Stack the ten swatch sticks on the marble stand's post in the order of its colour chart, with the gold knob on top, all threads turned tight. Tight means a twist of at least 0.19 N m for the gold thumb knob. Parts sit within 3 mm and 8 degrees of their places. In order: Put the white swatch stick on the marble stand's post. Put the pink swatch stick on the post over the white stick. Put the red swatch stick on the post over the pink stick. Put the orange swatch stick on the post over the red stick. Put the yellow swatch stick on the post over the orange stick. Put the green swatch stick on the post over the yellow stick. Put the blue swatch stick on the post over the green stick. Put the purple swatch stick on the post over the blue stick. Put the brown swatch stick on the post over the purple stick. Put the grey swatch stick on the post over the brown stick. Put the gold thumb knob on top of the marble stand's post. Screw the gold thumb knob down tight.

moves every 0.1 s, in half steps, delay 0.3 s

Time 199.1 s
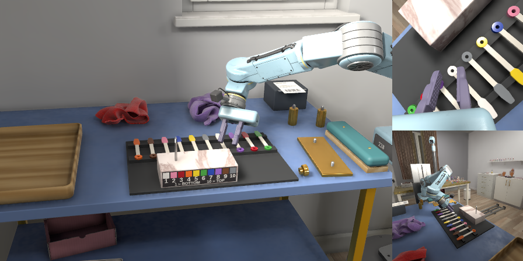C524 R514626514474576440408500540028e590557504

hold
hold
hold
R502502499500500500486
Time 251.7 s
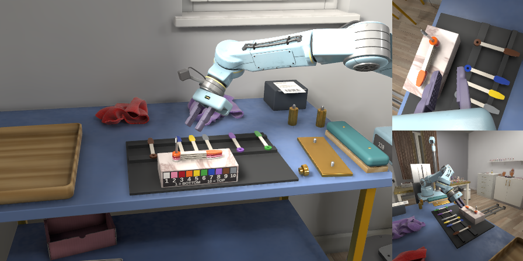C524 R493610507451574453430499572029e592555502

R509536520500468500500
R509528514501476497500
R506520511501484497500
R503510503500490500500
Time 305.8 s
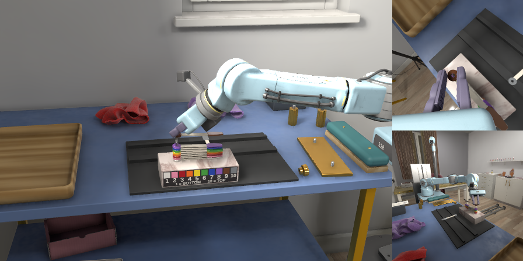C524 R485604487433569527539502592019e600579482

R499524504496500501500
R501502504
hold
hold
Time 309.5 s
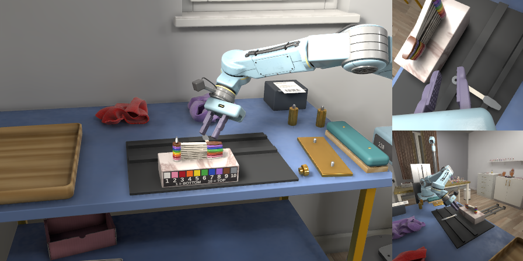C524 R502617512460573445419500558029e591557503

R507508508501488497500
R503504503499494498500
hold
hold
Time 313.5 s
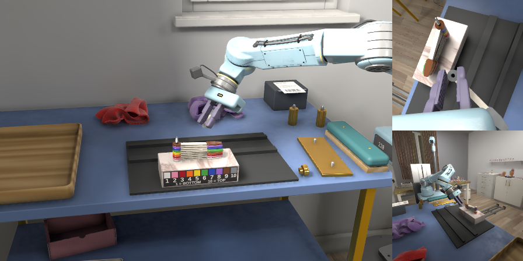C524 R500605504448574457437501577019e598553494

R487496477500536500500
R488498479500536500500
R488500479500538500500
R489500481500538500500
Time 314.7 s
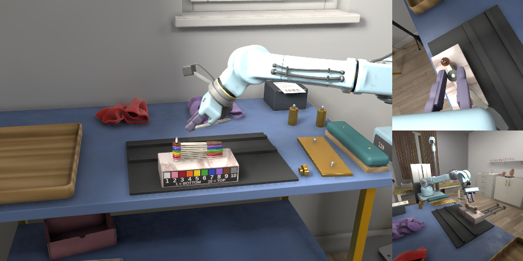C524 R492601490434575512517500598019e606569478

R494500485498526501500
R497500491499518503500
R499500496
R499500498500502500500
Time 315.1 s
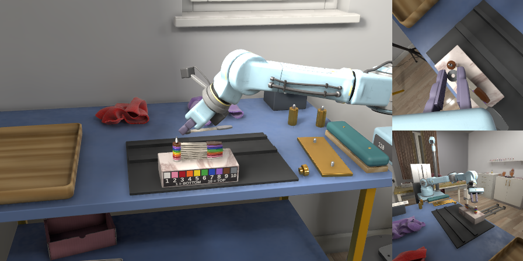C524 R490601486439575527540500592019e601574481

hold
hold
R483500506501494508500
R468498512501490515500
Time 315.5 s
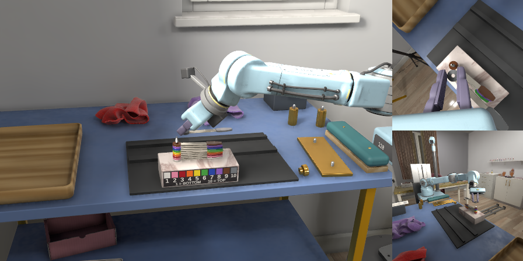C524 R490601486440574529544500590019e600575482

R474502510502492512500
R489504504
R498508501
R500510500
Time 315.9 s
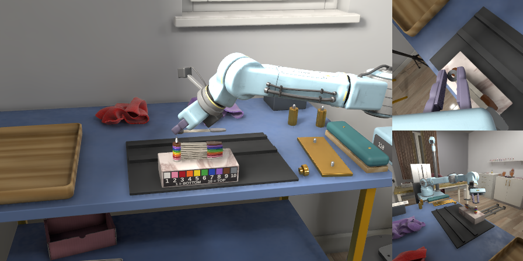C524 R486601487434570527540502592019e600576482

R502514499
R502516499
R502522499
R500524500498500501500
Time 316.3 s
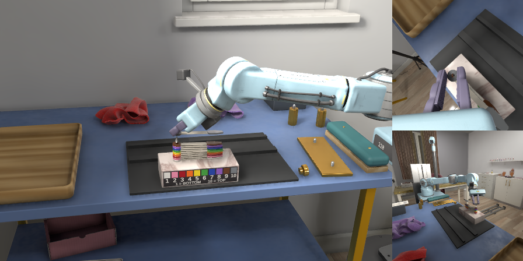C524 R485603487433569527539502592019e600578482

R501524502496500501500
R501522504496500501500
R501506504496500501500
R501496504498500501500
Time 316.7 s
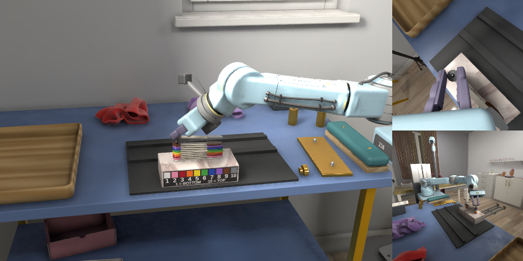C524 R485607487431568526539505592019e601580480

R501498504
hold
R501498504500500500510
R501498504500500500509
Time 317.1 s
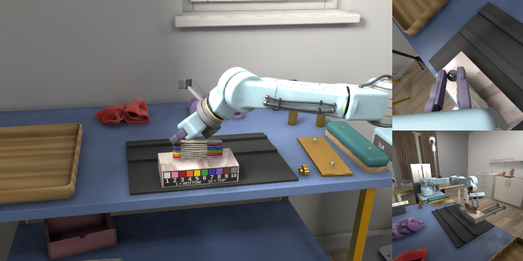C524 R485608487431568524539507592019e601581480

hold
hold
hold
R501500502
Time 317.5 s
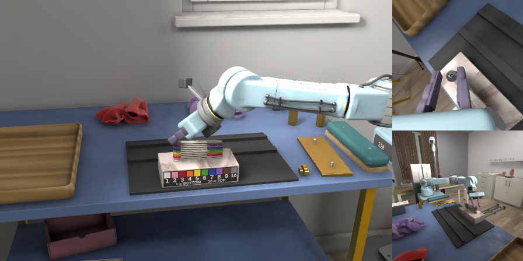C524 R485608488431568524538507592028e602581480

R503496503
R507482502500498500500
R515468499502494499500
R540474498502488499500e538478465
R565488502501484497500e570478447
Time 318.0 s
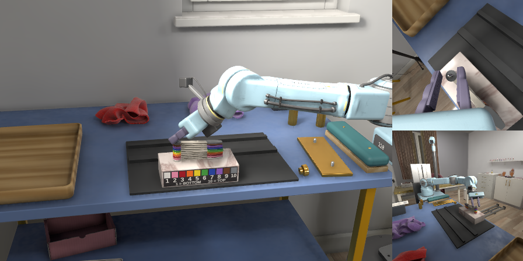C524 R486606488431568524538507592028e602579479

R585502505501482497500
R594510512502484499500
R603516513502484499500
R602516512503482497500e587472459
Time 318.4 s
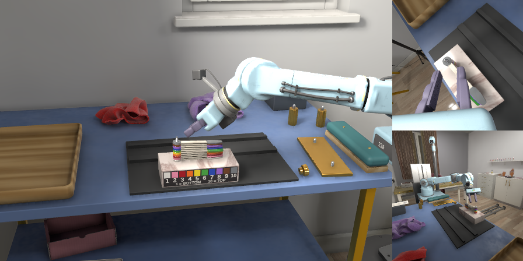C524 R498603488429568517528505596028e615574469

R605516513503482497510e583476465
R607518512504482499500e581482470
R605524513502482499500e578484476
R604528511501480497500e573490479
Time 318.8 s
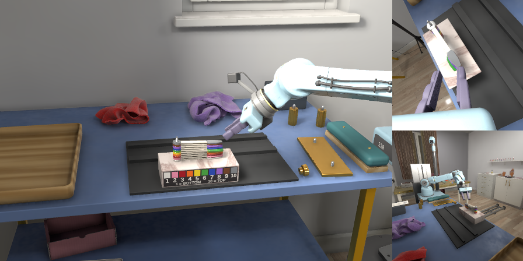C524 R521606491428569508515503599031e634568460

R602530510503480497500e568500482
R602534510503482497500e568510482
R599538508501482497500
R595538508501482497500
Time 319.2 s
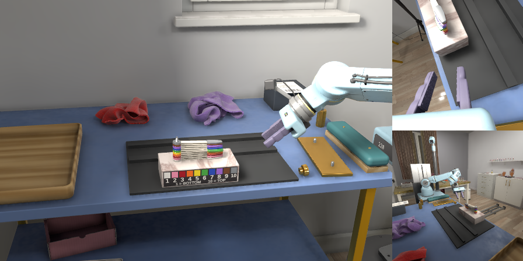C524 R543612494428569499500502600038e651566455

R579534507501484497500
R560526506502488499500
R533516503502492499500e519514495
hold
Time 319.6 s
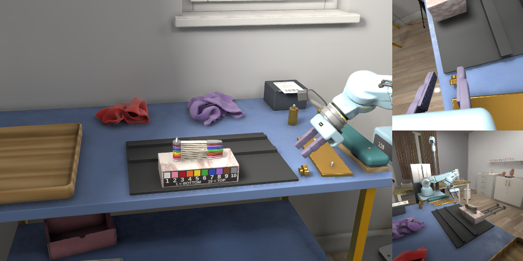C524 R564620496430570491487501599038e663567453

R502502499
hold
hold
R489510500500502500500
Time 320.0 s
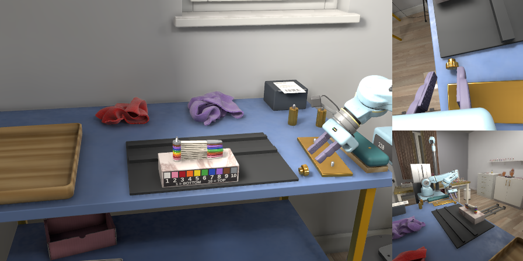C524 R568622496430571489484500599038e666569452

R482520498499504503500
R480530499
R483534500
R487532500
R496526499
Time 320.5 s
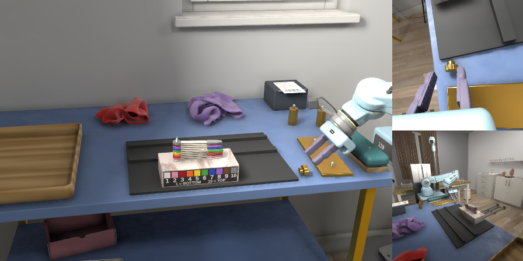C524 R566625496429570490485500599038e664573451

R501516496
R502506493
hold
R500500500501502502500
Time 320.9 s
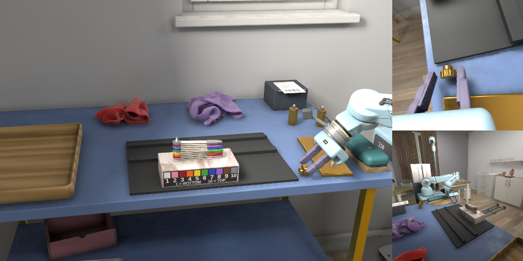C524 R564631496429570490486500599038e661577451

R500500500500502500487
R500500500500500500500e503508497
R500500500
hold
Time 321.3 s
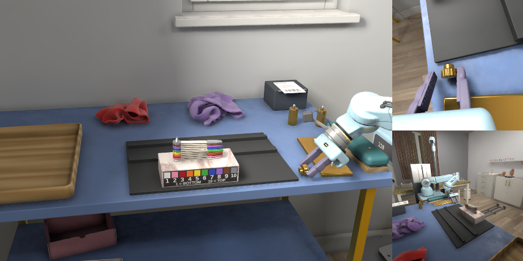C524 R564631495429569490486500599037e662578451

hold
R500500500500500500497
R500500500500500500497
hold
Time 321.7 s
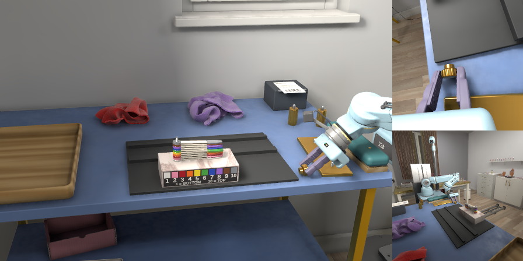C524 R564631495429569490486500599027e663579450

hold
R500498500
R500486500e498486501
R500470500e498470501
R500458500e498456501
R500450500e501448502
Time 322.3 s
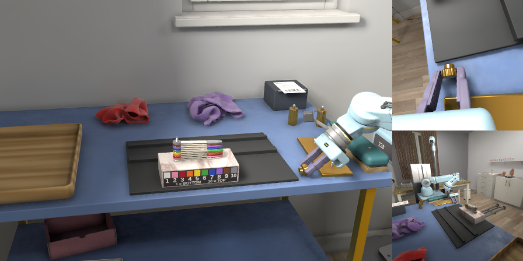C524 R564631495429570490486500599027e663579451

R500448500e501448502
R500450500e501452502
R500458500e500458500
R500462500e500462500
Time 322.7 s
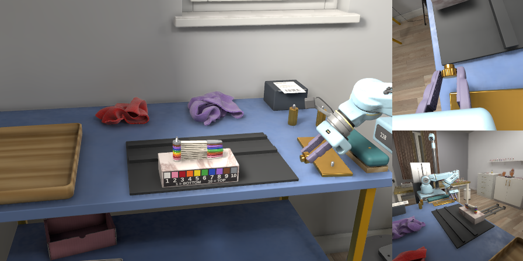C524 R564620495429569490486500599027e663567451

R500464500e500464500
R500464500e500464500
R500464500e500464500
R500468500e499468498
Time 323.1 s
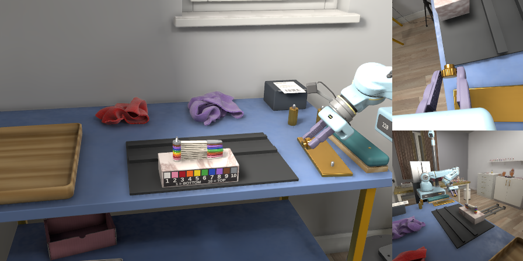C524 R564611495429569490486500599027e663558451

R500478500e497478499
hold
hold
hold
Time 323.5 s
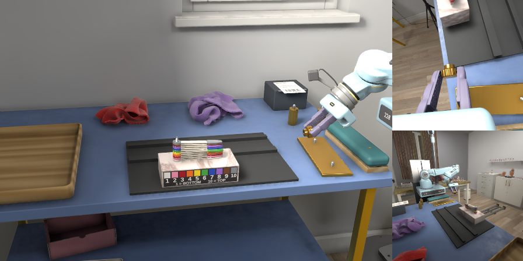C524 R564604495429569490486500599027e663551451

hold
hold
R491496499506494500500
R482494498513486500500
R471494498522478501500
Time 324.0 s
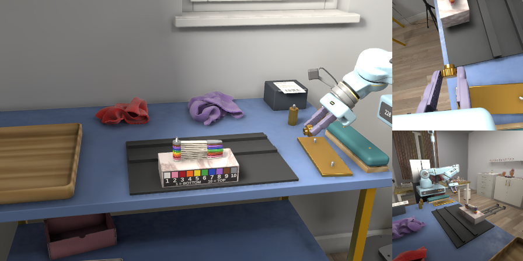C524 R564604495429570490486500599027e663551451

R463492497529472502500
R454488496535466502500
R446488492539460503500e459540504
R443488491539458503500e457546505
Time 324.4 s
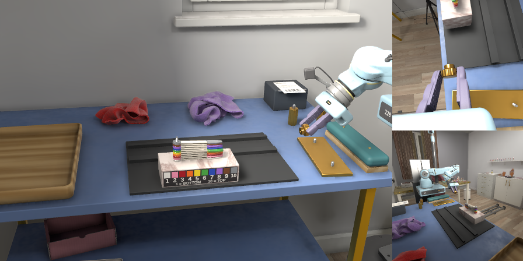C524 R559603495430570490474488596027e658555451

R443488491541458502500
R445490490541458502500
R447492490539458503500
R447492490539458503500
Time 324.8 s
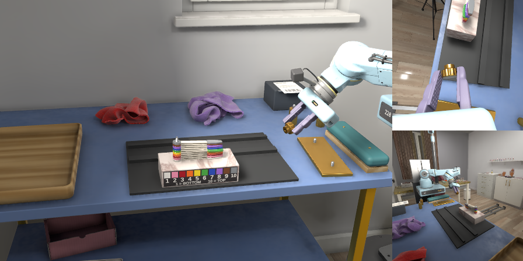C524 R548600493431572490448462577027e648564452

R447492490539458503500
R448494487539456503500
R448496487539456503500e454534521
R449496489539456503500e453534524
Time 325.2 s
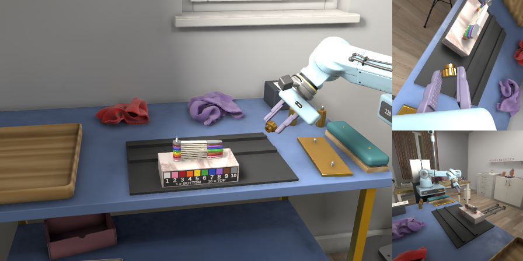C524 R536599491433574491430442542027e639571455

R449498489537456501500e452530526
R449496489537456501500e456520525
R451500488537456503500e455522527
R451498488537456503500
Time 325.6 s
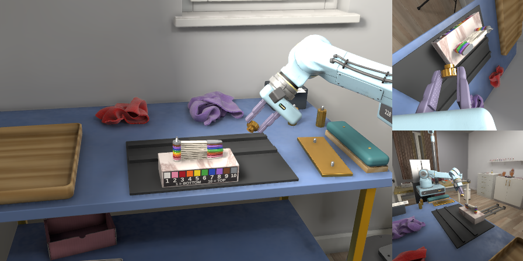C524 R525598488435576491424435499027e629578460

R451500488537456501500
R451500488537456501500
R453500489537454501500
R453502489537454501500
